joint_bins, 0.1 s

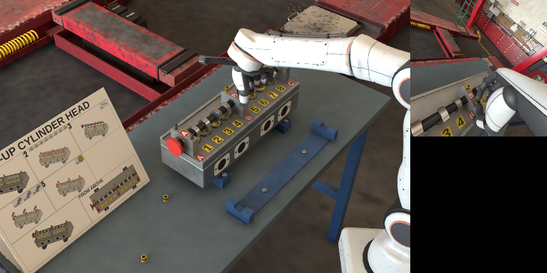R joints 35 6 104 -58 67 61, 453 -414 188, -1 -1 -100, -12 -99 1, 0, tips 20 50 155, 30 78 157, 9 63 98, -14 59 87, -31 57 79. Torso joints 416. Base. Camera 478 805 1178, 5 -73 -68, -100 -7 0

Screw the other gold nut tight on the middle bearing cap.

128 128 128 128 128 128 0 128 128 128 128 128 128 128 128 128 128 128 128 128 128 128 128 128 128 128
